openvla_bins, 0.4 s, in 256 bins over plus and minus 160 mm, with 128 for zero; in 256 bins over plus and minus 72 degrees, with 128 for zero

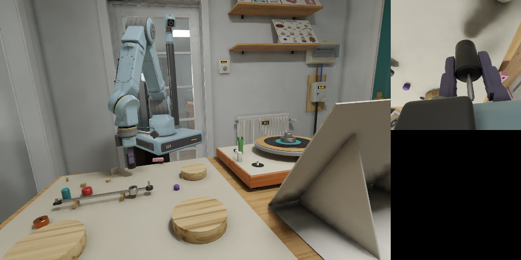R -230 107 641, 5 98 19, -42 -15 90, 28. Base. Camera 287, -5 -98 -19

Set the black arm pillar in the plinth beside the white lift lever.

190 110 117 127 105 124 1 128 128 128
